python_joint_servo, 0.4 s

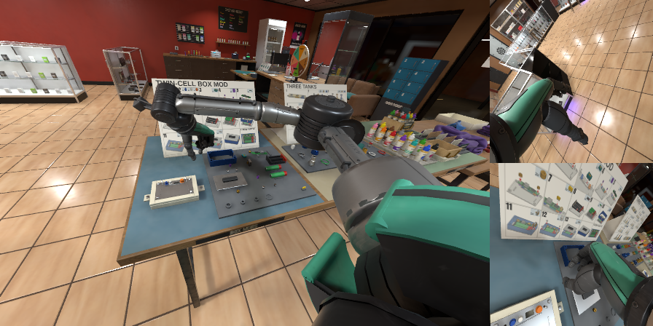R joints 106 45 -94 97 59 -104 109, 567 -253 92, 2 -2 -100, 49 -87 2, 12, tips 15 27 125, 15 66 126, 6 44 74, -10 40 65, -21 39 59. L joints 110 68 -61 106 69 -111 58, 477 359 298, 0 0 -100, -85 -53 0, 96, tips 15 12 123, 21 -106 124, 4 -106 125, -13 -107 122, -28 -104 102. Torso joints 232. Base. Head -40 30. Camera 130 -58 399, 59 -56 -59, -64 -76 9
right.servo_j([1.847, 0.787, -1.646, 1.702, 1.037, -1.817, 1.894])
right.gripper.move(0.012)
right.move_thumb(0.015, 0.027, 0.125)
right.move_index(0.015, 0.066, 0.126)
right.move_middle(0.006, 0.044, 0.074)
right.move_ring(-0.010, 0.040, 0.065)
right.move_little(-0.021, 0.039, 0.059)
left.servo_j([1.921, 1.184, -1.073, 1.851, 1.205, -1.944, 1.010])
left.gripper.move(0.096)
left.move_thumb(0.015, 0.012, 0.123)
left.move_index(0.021, -0.106, 0.124)
left.move_middle(0.004, -0.106, 0.125)
left.move_ring(-0.013, -0.107, 0.122)
left.move_little(-0.028, -0.104, 0.102)
torso.move(0.232)
base.move(0.000, 0.000, 0.000)
head.move(-0.704, 0.522)

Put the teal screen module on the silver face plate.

right.servo_j([1.802, 0.902, -1.639, 1.603, 1.023, -1.878, 1.985])
right.move_thumb(0.015, 0.028, 0.125)
left.servo_j([1.920, 1.184, -1.073, 1.852, 1.205, -1.944, 1.010])
